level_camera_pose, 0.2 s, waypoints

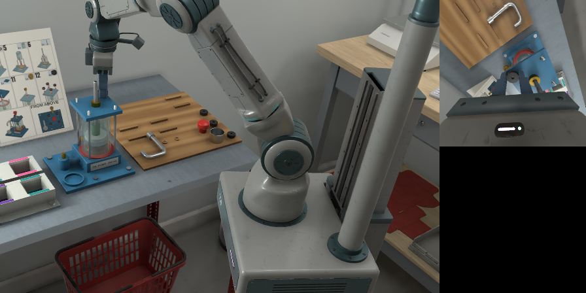R -227 701 1278, -1 100 0, 14 0 -99, 25. Base. Camera 1750, 6 55 83, 99 -12 0
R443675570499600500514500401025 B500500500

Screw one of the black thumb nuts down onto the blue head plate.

R443675570500600499470499404020
